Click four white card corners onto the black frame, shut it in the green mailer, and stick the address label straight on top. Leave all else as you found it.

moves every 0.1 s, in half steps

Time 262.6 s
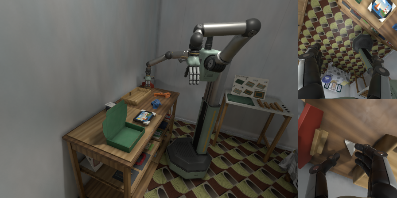C525 R504681737499600504517504402038t500471645i523527646m500527647r477527647e567569721 L571568479500600500488500599126t500576645i523426647m500426647r477426647e647489484

R485500472503500501500
R495498487
R500498496
hold
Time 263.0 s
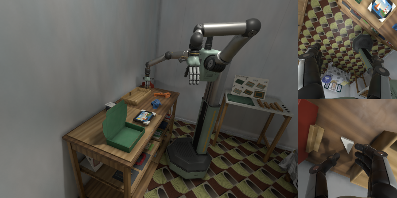C525 R502682734499600505517505402038t500471645i523527646m500527647r477527647e566570719 L571568479500600500488500599126t500576645i523426647m500426647r477426647e647489484

hold
R501508497
R500518496500496500500
R500526496500494500500
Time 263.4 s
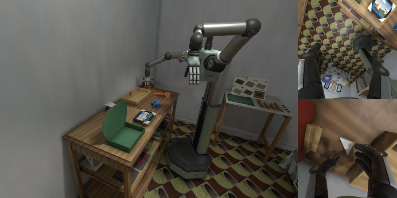C525 R502684734499600505519505402038t500471645i523527646m500527647r477527647e565571718 L571568479500600500488500599126t500576645i523426647m500426647r477426647e647489484

R498530496500492500500
R500534496500490500500
R501534497500490500500
R502528499500494500500
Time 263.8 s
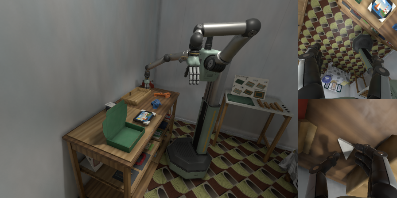C525 R501691734499600505524505403038t500471645i523527646m500527647r477527647e562576714 L571568479500600500488500599126t500576645i523426647m500426647r477426647e647489484

R501518497501496502500
R504508498
hold
R503498501500500500500
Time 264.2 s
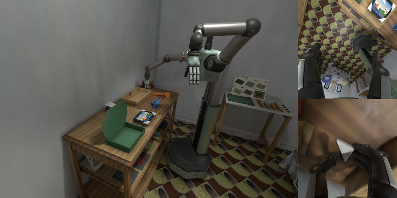C525 R501694733498600505526506404038t500471645i523527646m500527647r477527647e562578713 L571568479500600500488500599126t500576645i523426647m500426647r477426647e647489484

Rt500503500i500499500m500498500r500498500
Rt500506500i500495500m500494500r500494500
Rt500509500i500492500m500491500r500491500
Rt500511500i500489500m500489500r500489500
